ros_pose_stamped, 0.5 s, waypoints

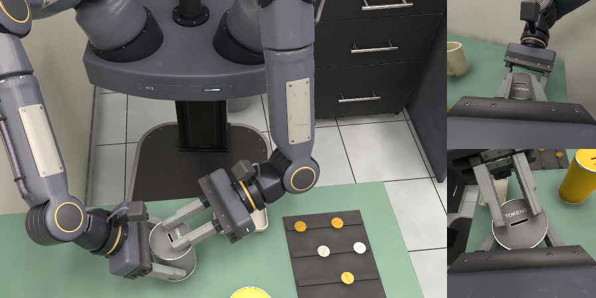R 568 14 42, -15 69 -70, 98 20 0, 73. L 565 20 103, 44 -86 -25, -89 -45 0, 32. Camera 951 120 832, -61 -3 -79, -4 100 -1
right_pose: {position: {x: 0.5680, y: 0.0142, z: 0.0424}, orientation: {x: -0.583, y: -0.716, z: -0.241, w: 0.299}}
right_gripper: {position: 0.0732}
left_pose: {position: {x: 0.5651, y: 0.0200, z: 0.1029}, orientation: {x: 0.674, y: -0.412, z: 0.522, w: 0.322}}
left_gripper: {position: 0.0316}

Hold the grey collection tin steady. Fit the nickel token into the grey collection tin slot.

right_pose: {position: {x: 0.5681, y: 0.0141, z: 0.0425}, orientation: {x: -0.583, y: -0.716, z: -0.241, w: 0.300}}
right_gripper: {position: 0.0957}
left_pose: {position: {x: 0.5652, y: 0.0201, z: 0.1027}, orientation: {x: 0.673, y: -0.412, z: 0.523, w: 0.322}}
